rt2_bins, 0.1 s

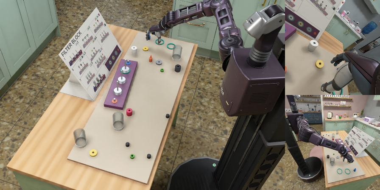R 280 -654 71, 0 1 -100, 73 -68 -1, 62, tips 13 2 105, 20 77 106, 5 76 105, -8 34 56, -18 33 50. Base. Camera 562 749 1168, -11 -67 -74, -99 13 4

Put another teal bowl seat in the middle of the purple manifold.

0 118 116 124 129 128 121 58 128 128 128 128 128 128 128 128 128 128 128 128 128 128 128 128 128 128
